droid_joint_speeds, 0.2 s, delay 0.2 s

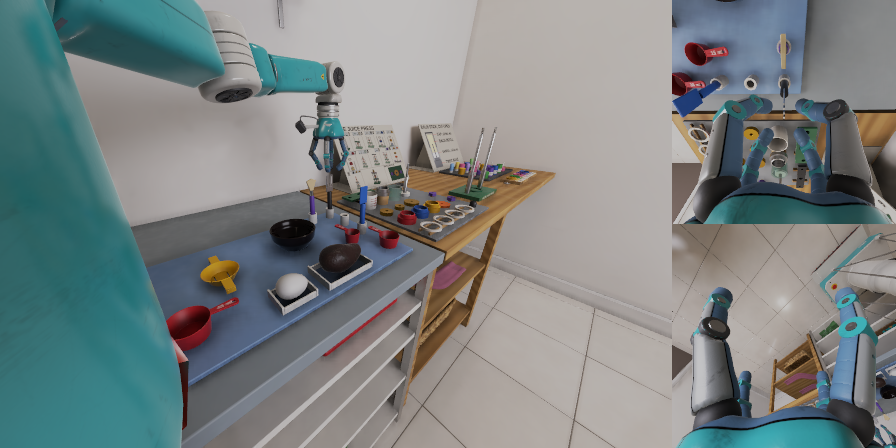R joints 88 87 -62 105 -70 103 130, 411 -389 351, 0 0 -100, 1 100 0, 126, tips 0 -73 123, 72 0 123, 0 72 123, -72 0 123. L joints 65 61 -44 38 -105 94 121, 546 586 168, 0 -1 -100, -70 72 -1, 39, tips 0 26 123, 26 0 123, 0 -27 123, -26 0 123. Torso joints 426. Base. Head 50 25. Camera 137 70 291, 58 69 -42, 76 -64 0

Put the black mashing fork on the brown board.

[0.00, 0.00, 0.00, 0.00, 0.00, 0.00, 0.01, 0.00, 0.000, 0.000, 0.000, 0.000, 0.000, 0.000, 0.000, 0.000, 0.000, 0.000, 0.000, 0.000, -0.06, -0.01, 0.00, 0.01, 0.01, -0.06, 0.00, 0.69, 0.000, 0.000, 0.000, 0.000, 0.000, 0.000, 0.000, 0.007, 0.001, 0.000, 0.000, 0.000, 0.000, 0.000, 0.000, 0.00, 0.00, 0.00]
